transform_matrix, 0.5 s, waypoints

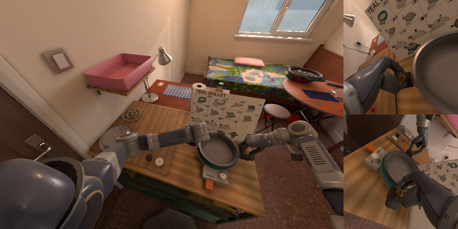R 517 -272 105, -1 0 -100, 4 100 -1, 17, tips 14 31 125, 24 61 126, 6 63 126, -10 40 59, -21 40 53. L 519 13 105, -1 0 -100, -97 -23 0, 17, tips 16 -29 125, 24 -61 126, 6 -62 125, -10 -40 59, -21 -40 53. Base. Camera 113 22 674, 69 21 -69, 30 -96 0
right matrix: -0.999 0.042 -0.008 0.517 0.042 0.999 -0.005 -0.272 0.008 -0.005 -1.000 0.105; gripper: 0.017; thumb: 0.014 0.031 0.125; index: 0.024 0.061 0.126; middle: 0.006 0.063 0.126; ring: -0.010 0.040 0.059; little: -0.021 0.040 0.053
left matrix: 0.234 -0.972 -0.005 0.519 -0.972 -0.234 0.002 0.013 -0.003 0.004 -1.000 0.105; gripper: 0.017; thumb: 0.016 -0.029 0.125; index: 0.024 -0.061 0.126; middle: 0.006 -0.062 0.125; ring: -0.010 -0.040 0.059; little: -0.021 -0.040 0.053
base: 0.000 0.000 0.000

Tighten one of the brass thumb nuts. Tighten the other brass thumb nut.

right matrix: -0.540 0.841 -0.009 0.517 0.841 0.540 0.003 -0.271 0.008 -0.006 -1.000 0.105; gripper: 0.002; thumb: 0.018 0.048 0.119; index: 0.022 0.052 0.123; middle: 0.006 0.054 0.122; ring: -0.011 0.042 0.056; little: -0.021 0.041 0.052
left matrix: -0.669 -0.743 -0.008 0.519 -0.743 0.669 0.004 0.014 0.003 0.008 -1.000 0.105; gripper: 0.002; thumb: 0.016 -0.048 0.119; index: 0.022 -0.051 0.123; middle: 0.006 -0.055 0.122; ring: -0.010 -0.041 0.057; little: -0.022 -0.042 0.051
